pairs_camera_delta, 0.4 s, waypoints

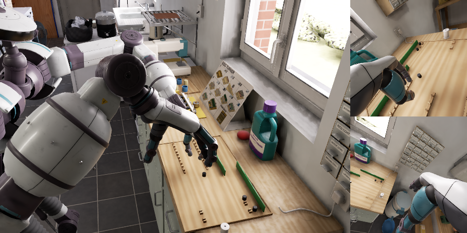R 7 96 692, -1 85 52, 100 -1 4, 119, tips 21 -14 152, 30 130 154, 6 130 155. L 94 173 1320, -1 86 52, -94 -19 29, 29, tips 21 -33 153, 30 -83 155, 6 -83 154. Base. Camera 922, 1 -85 -52

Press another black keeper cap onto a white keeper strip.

R: position x=+0 y=+1 z=+0 rotation rx=+0.1 ry=+0.0 rz=+0.0 thumb thumb_x=+0 thumb_y=+0 thumb_z=+0 index index_x=+0 index_y=+0 index_z=+0 middle middle_x=+0 middle_y=+0 middle_z=+0 | L: position x=+17 y=+41 z=-38 rotation rx=+0.4 ry=-3.5 rz=-2.6 grip=+1 thumb thumb_x=+0 thumb_y=+0 thumb_z=+0 index index_x=+0 index_y=+0 index_z=+0 middle middle_x=+0 middle_y=+1 middle_z=+0 | base forward=+0 left=+0 turn_left=+0.0
